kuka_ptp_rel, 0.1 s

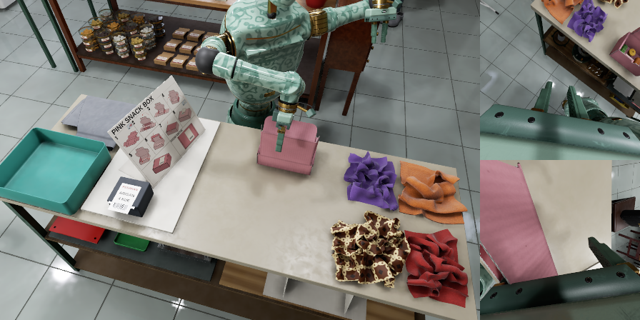R joints 136 28 -117 92 -115 98 -21, 604 -197 1000, 30 -25 -92, 70 -60 39, 105. L joints 130 89 -64 128 -117 132 -18, 370 371 1124, 46 -12 -88, -26 -97 0, 30. Torso joints 213. Base. Camera 1287 -666 1927, -57 25 -78, 41 91 0

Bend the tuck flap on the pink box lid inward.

R: PTP_REL {A1 -0.36, A2 -0.71, A3 -1.06, A4 2.43, A5 -3.13, A6 -0.40, A7 3.97}
L: PTP_REL {A1 0.06, A2 0.14, A3 0.06, A4 0.07, A5 0.06, A6 0.05, A7 -0.07}
